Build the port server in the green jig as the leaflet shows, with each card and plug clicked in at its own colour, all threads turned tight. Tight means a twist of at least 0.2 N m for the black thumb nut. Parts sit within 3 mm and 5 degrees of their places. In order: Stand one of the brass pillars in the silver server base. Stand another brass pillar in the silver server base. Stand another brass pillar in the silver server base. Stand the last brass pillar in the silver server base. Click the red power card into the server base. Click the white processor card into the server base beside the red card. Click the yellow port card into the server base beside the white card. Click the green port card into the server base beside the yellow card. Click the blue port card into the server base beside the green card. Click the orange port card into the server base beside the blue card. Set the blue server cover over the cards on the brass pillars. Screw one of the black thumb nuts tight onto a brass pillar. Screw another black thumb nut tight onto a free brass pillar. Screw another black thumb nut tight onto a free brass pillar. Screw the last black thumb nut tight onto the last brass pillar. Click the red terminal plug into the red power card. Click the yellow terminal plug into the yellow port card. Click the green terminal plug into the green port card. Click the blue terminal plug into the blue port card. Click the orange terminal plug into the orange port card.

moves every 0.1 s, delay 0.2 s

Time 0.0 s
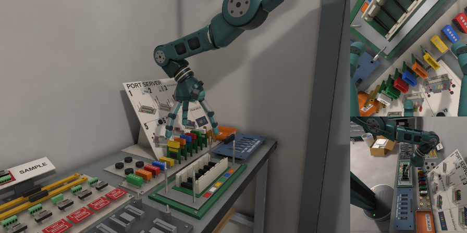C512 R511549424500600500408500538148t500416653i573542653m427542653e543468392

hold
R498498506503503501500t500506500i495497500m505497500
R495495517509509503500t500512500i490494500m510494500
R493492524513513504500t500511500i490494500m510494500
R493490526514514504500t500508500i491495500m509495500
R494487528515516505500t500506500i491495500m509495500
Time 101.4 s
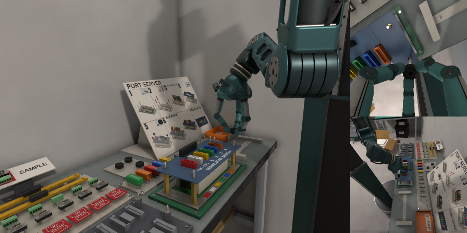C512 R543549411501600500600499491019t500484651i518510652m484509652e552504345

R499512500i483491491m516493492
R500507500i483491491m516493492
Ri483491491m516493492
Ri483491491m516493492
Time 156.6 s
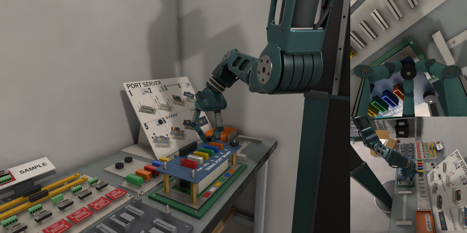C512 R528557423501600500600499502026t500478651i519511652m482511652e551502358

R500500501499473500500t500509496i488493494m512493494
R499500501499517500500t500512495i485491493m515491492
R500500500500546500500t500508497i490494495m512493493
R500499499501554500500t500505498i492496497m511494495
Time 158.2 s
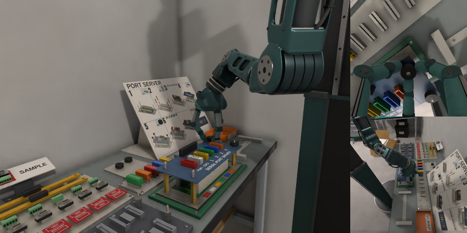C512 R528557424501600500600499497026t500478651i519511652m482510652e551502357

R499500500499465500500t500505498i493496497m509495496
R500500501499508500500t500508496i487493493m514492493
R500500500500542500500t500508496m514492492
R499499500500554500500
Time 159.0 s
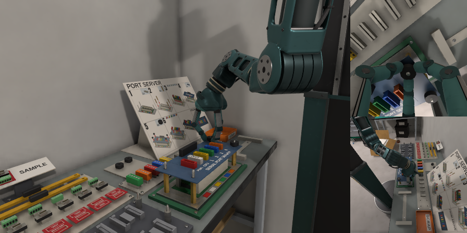C512 R528558423501600499590499457021t500481651i516509651m484509651e551503351

R499499500501536500500t500499500i501500500m499500500
R499499500501496500500t500498500i501501500m499501500
R500500500500463499500
R501500501500448499500
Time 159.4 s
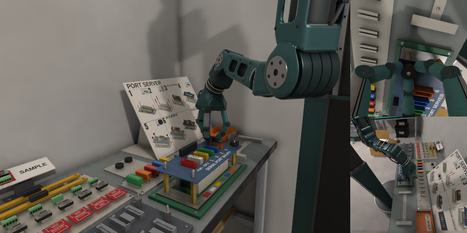C512 R528557423500600499564500423025t500479651i519511652m483510652e551504345

R500500501500445500500
R500500501500444501500
R500500500500444500500t500501502i498499501m499501501
R500500500500445500500t500502502i502501501
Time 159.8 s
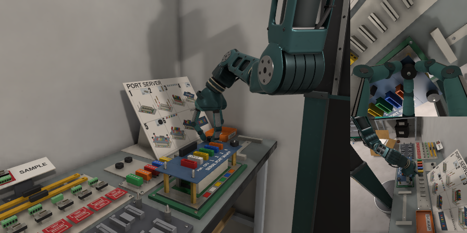C512 R528557424500600500600500493026t500478651i518511652m482511652e551503356

R500500500499459500500t500500501i501500501
R500500500499499500500t500504498i494496497m507496497
R500500500499537499500t500508496i487493494m513492494
R501500499500553500500
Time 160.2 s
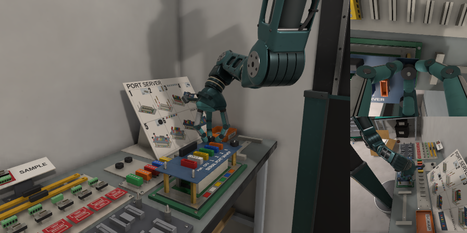C512 R528557424500600500592500540025t500480652i517510652m481511652e550501365

R501500499501555500500t500509496i489494495m513492494
R500499500500555500500t500510496i488493494m514492493
R500500500500555500500t500506497i492495496m509495496
R500500500501554500500t500501499i498499499m502499499
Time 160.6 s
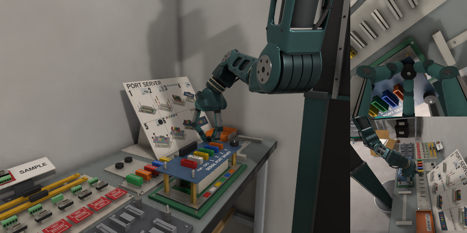C512 R528557424500600499592499461021t500481652i516509651m484509652e551503352

R500499499501548500500t500499500i501500500m499500500
R499499500501528500500t500498500i501501500m499501500
R499500500501509500500t500498500i502501500m498501500
Rt500498500
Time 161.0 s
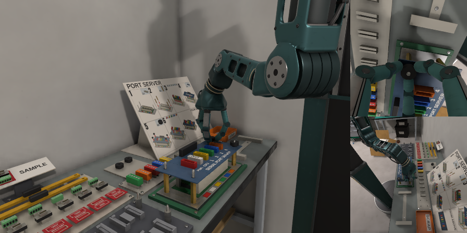C512 R528557424500600500550500413025t500479652i518510652m482510652e551504344

hold
R500500500500495500500
R500500499499477500500
R501500499499458499500
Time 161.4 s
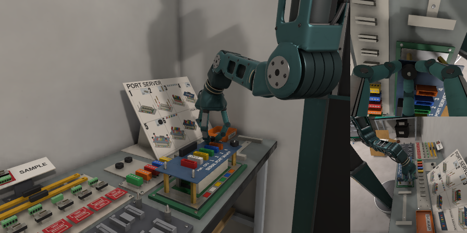C512 R528557424500600500551500414028t500477652i519511652m481511652e551504344

R501500500500448500500i501500500
R500500502500445501500m499501500
R500500502500445501500t500499500
R500500501500445500500t500501501i499499501m502499501
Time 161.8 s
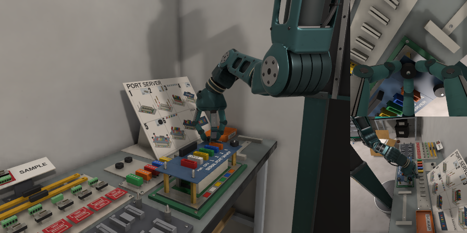C512 R528557423500600499595499469028t500477652i519511652m481511652e551503353

R500500500500445500500t500503501i497498501m503498501
R500500500500452500500t500504500m503498500
R500500500500490500500t500504498i494497497m506497497
R500501500499532500500t500506497i491495495m508495496
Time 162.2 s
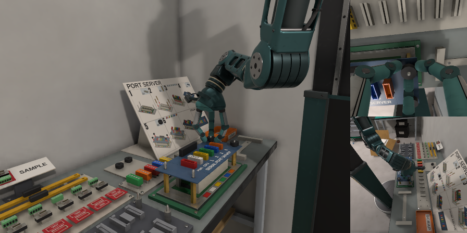C512 R528557424500600501589499546026t500479653i519511654m482510653e550500366

R500500500499551500500t500507497i492496496m509495496
R500499499500555500500t500508497i492495496m511494495
R500500499501555499500t500508497i491495496m512493494
R500500499501555499500t500507498i492496497m509495496
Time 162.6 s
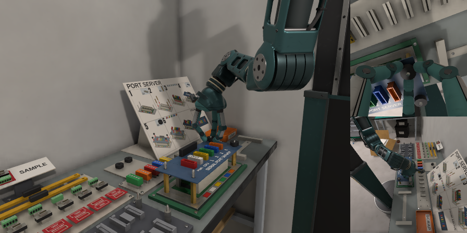C512 R528557424500600499599500485021t500481652i516509652m484509652e551503356

R500500499501554500500t500502499i497499499m503498499
R500500500501548500500t500499500i501500500m499500500
R499500500501514500500t500498500m499501500
R499500500500473500500t500498500i501501500m498501500
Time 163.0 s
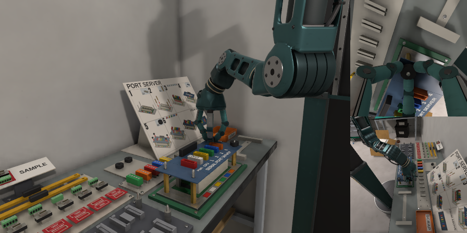C512 R528557424500600499559499419023t500480652i517510652m483510652e551504345

R500500500500452499500t500498500i501501500m498501500
R500500501501446500500i501501500
R500500501500445500500
R500500501500445500500t500501500i499499500m501499500
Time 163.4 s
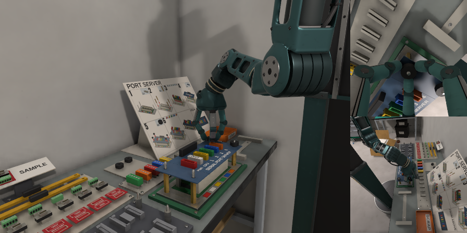C512 R528557423501600500593499465027t500477652i519511652m481511652e551503352

R500500500500444500500i498499499m502499499
R500500500499447500500t500505498i493496497m507496497
R500500501499482500500t500507498i491495496m509495496
R500500501500525500500t500507497i490494495m510494495
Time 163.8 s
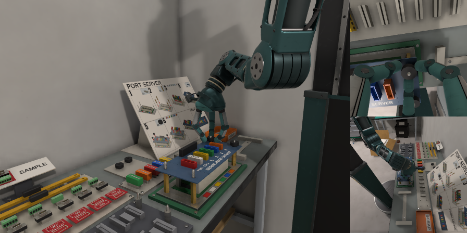C512 R528557423501600500590499544024t500479652i518510652m483510652e550500365

R500500499500549500500i490494495m511494495
R500499499500555500500t500507497i490494495m512493494
R500500499500555500500i488493494m513493494
R500500500500556500500i489494495m511494495
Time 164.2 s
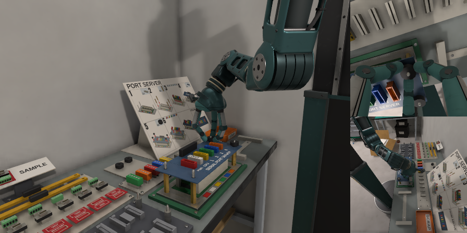C512 R528557424500600499599500489021t500481651i516509651m484509651e551503356

R500499500500555500500t500503499i495497498m504497498
R499499500501552499500t500499500i501500500m499500500
R499499500502521499500t500499500i501501500
R499500500501480500500t500498500i501501500m499501500
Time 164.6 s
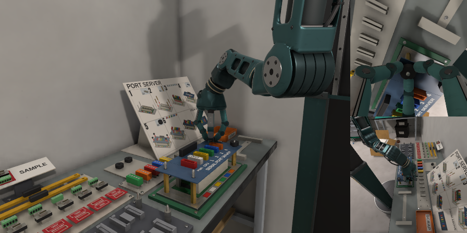C512 R528557424500600498560499420023t500480651i517510652m483510652e551504346

R500501500500455500500
R500500501500446500500
R500500501500445500500
R500500500499445500500t500498501i501500501m499501501
